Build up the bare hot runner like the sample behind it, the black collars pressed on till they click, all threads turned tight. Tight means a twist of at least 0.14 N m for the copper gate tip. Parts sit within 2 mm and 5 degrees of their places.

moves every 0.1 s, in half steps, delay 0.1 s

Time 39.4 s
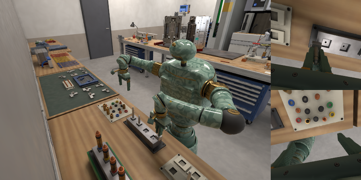C528 R476628501500600500443500582110e483591570 L527646397500600499443501582013e588589352

L430488583
L443490568
L461492549e452500535
L480496525
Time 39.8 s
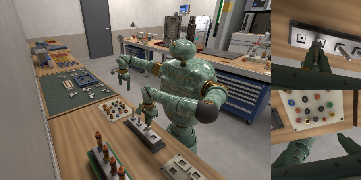C528 R476628501500600500443500582110e483591570 L514644413500600499443501582013e569585362

L493498507
hold
hold
L500512500
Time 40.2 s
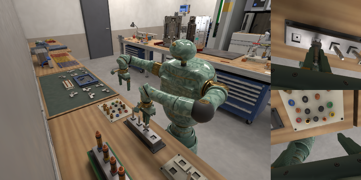C528 R476628501501600500443500582110e483591570 L512644415500600500443500582013e565586365

L501526498
L501530498
L500524500
L502520501
